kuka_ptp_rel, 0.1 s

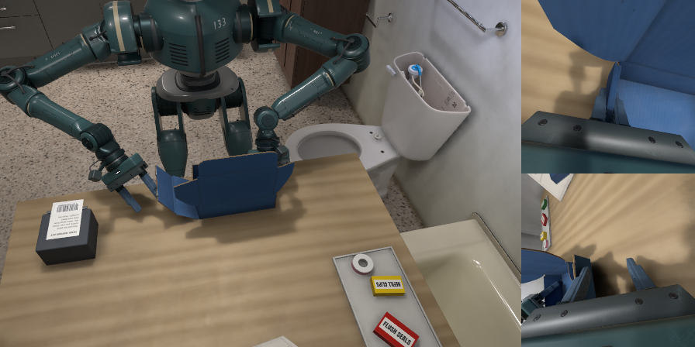R joints 54 70 -69 120 -119 38 67, 484 -211 65, 58 45 -68, -1 -83 -56, 64. L joints 98 37 -119 116 -129 63 92, 490 136 33, 52 -1 -86, -2 -100 0, 8. Torso joints 353. Base. Camera 1167 -98 924, -63 19 -75, 24 97 4

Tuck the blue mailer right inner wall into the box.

R: PTP_REL {A1 0.72, A2 -1.21, A3 0.63, A4 0.73, A5 -0.64, A6 1.96, A7 1.70}
L: GRIP(0.0)
